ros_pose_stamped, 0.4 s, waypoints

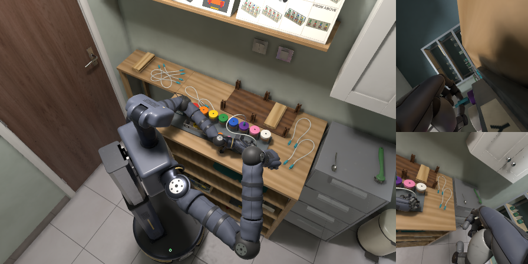R 415 -324 1228, 1 0 -100, 100 0 1, 15, tips 17 26 107, 17 68 108, 6 44 74, -10 40 66, -22 39 60. L 599 -113 944, 98 -10 -14, 10 99 -1, 1, tips 15 -36 105, 18 -57 108, 6 -45 62, -10 -43 55, -22 -42 50. Base. Camera -63 -646 2204, 27 51 -81, 86 -50 -3
right_pose: {position: {x: 0.4154, y: -0.3238, z: 1.2277}, orientation: {x: 0.706, y: 0.708, z: 0.003, w: 0.001}}
right_gripper: {position: 0.0152}
right_thumb: {thumb_x: 0.0171, thumb_y: 0.0258, thumb_z: 0.1067}
right_index: {index_x: 0.0172, index_y: 0.0682, index_z: 0.1080}
right_middle: {middle_x: 0.0060, middle_y: 0.0437, middle_z: 0.0742}
right_ring: {ring_x: -0.0098, ring_y: 0.0399, ring_z: 0.0660}
right_little: {little_x: -0.0216, little_y: 0.0394, little_z: 0.0599}
left_pose: {position: {x: 0.5995, y: -0.1133, z: 0.9443}, orientation: {x: 0.034, y: 0.755, z: -0.038, w: 0.654}}
left_gripper: {position: 0.0006}
left_thumb: {thumb_x: 0.0148, thumb_y: -0.0357, thumb_z: 0.1052}
left_index: {index_x: 0.0184, index_y: -0.0574, index_z: 0.1080}
left_middle: {middle_x: 0.0063, middle_y: -0.0451, middle_z: 0.0623}
left_ring: {ring_x: -0.0105, ring_y: -0.0431, ring_z: 0.0555}
left_little: {little_x: -0.0220, little_y: -0.0423, little_z: 0.0502}
base: {forward: 0.0000, left: 0.0000, turn_left: 0.000}

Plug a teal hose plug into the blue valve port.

right_pose: {position: {x: 0.4187, y: -0.3238, z: 1.2267}, orientation: {x: 0.706, y: 0.708, z: 0.002, w: 0.000}}
right_thumb: {thumb_x: 0.0168, thumb_y: 0.0256, thumb_z: 0.1064}
right_middle: {middle_x: 0.0060, middle_y: 0.0438, middle_z: 0.0744}
right_ring: {ring_x: -0.0098, ring_y: 0.0398, ring_z: 0.0660}
right_little: {little_x: -0.0213, little_y: 0.0394, little_z: 0.0593}
left_pose: {position: {x: 0.6024, y: -0.1098, z: 0.9378}, orientation: {x: 0.036, y: 0.759, z: -0.034, w: 0.649}}
left_gripper: {position: 0.0000}
left_thumb: {thumb_x: 0.0216, thumb_y: -0.0591, thumb_z: 0.0884}
left_index: {index_x: 0.0244, index_y: -0.0333, index_z: 0.0890}
left_middle: {middle_x: 0.0064, middle_y: -0.0443, middle_z: 0.0630}
left_ring: {ring_x: -0.0107, ring_y: -0.0432, ring_z: 0.0553}
left_little: {little_x: -0.0218, little_y: -0.0423, little_z: 0.0501}
base: {forward: 0.0000, left: 0.0000, turn_left: 0.001}
